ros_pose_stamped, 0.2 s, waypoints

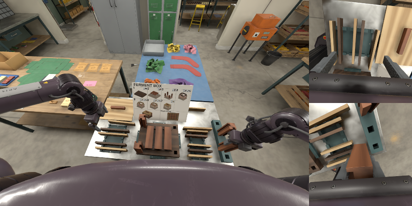R 253 -403 195, 0 -1 -100, -33 -94 1, 40. L 389 307 207, 0 0 -100, 100 -7 0, 110. Base. Head 0 55. Camera 124 -1 766, 57 0 -82, 0 -100 0
right_pose: {position: {x: 0.2535, y: -0.4029, z: 0.1953}, orientation: {x: 0.985, y: -0.170, z: 0.002, w: 0.003}}
right_gripper: {position: 0.0398}
left_pose: {position: {x: 0.3892, y: 0.3071, z: 0.2072}, orientation: {x: -0.730, y: -0.683, z: 0.000, w: 0.002}}
left_gripper: {position: 0.1100}
base: {forward: 0.0000, left: 0.0000, turn_left: 0.000}
head: {pan: -0.001, tilt: 0.961}

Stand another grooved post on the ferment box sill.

right_pose: {position: {x: 0.2844, y: -0.3506, z: 0.1914}, orientation: {x: 0.957, y: -0.289, z: 0.000, w: -0.001}}
right_gripper: {position: 0.0000}
left_pose: {position: {x: 0.3904, y: 0.3072, z: 0.2067}, orientation: {x: -0.730, y: -0.683, z: 0.001, w: 0.001}}
base: {forward: 0.0000, left: -0.0002, turn_left: 0.000}
head: {pan: 0.001, tilt: 0.961}
